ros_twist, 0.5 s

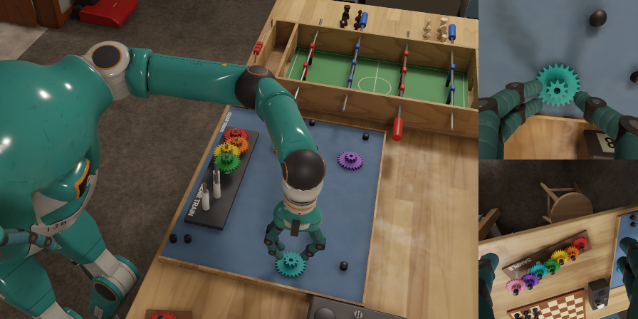R 333 -250 251, 16 23 -96, -17 96 20, 126, tips 0 -75 146, 12 74 147, -12 74 147. L 603 153 60, -1 0 -100, 94 34 -1, 33, tips 0 26 146, 12 -25 147, -12 -25 147. Base. Camera 855 -462 952, -38 61 -70, 85 53 0

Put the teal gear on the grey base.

right_twist: {linear: {x: 0.000, y: 0.000, z: 0.000}, angular: {x: 0.00, y: 0.00, z: 0.00}}
right_gripper: {position: 0.126}
right_thumb: {thumb_x: 0.000, thumb_y: 0.000, thumb_z: 0.000}
right_index: {index_x: 0.000, index_y: 0.000, index_z: 0.000}
right_middle: {middle_x: 0.000, middle_y: 0.000, middle_z: 0.000}
left_twist: {linear: {x: -0.001, y: -0.003, z: -0.043}, angular: {x: 0.00, y: 0.00, z: 0.00}}
left_gripper: {position: 0.034}
left_thumb: {thumb_x: 0.000, thumb_y: 0.000, thumb_z: 0.000}
left_index: {index_x: 0.000, index_y: 0.000, index_z: 0.000}
left_middle: {middle_x: 0.000, middle_y: 0.000, middle_z: 0.000}
cmd_vel: {linear: {x: 0.000, y: 0.000}, angular: {z: 0.000}}
